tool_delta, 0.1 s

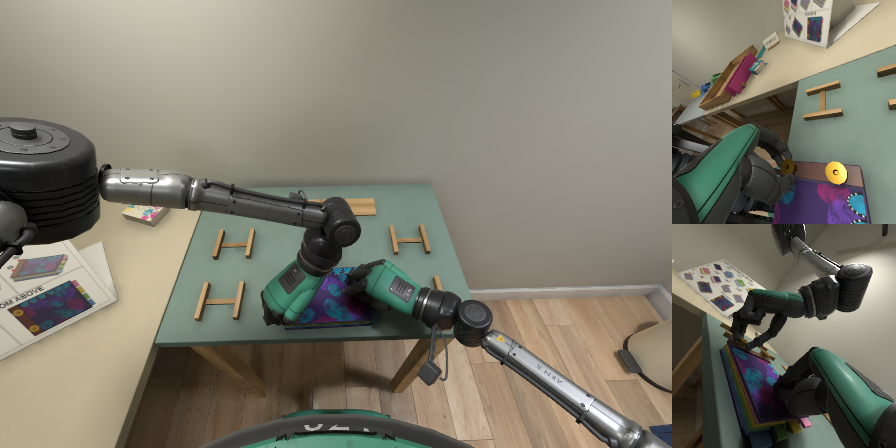R 32 529 264, -55 75 35, -65 -66 38, 0, tips 14 49 121, 23 53 126, 3 53 126, -13 47 122, -27 49 109. L -87 517 222, 1 100 0, 81 -1 59, 16, tips 14 -31 124, 23 -64 125, 6 -61 124, -10 -43 56, -22 -42 51. Base. Head 0 48. Camera 565, 0 77 64, 100 0 0

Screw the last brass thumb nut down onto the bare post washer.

R499492508502501501500t502499501i498491497m501494498r500500500l500500500 L501499499501501500485t500484495i499506498m499506498r500500500l501501501 B500500500 E499500
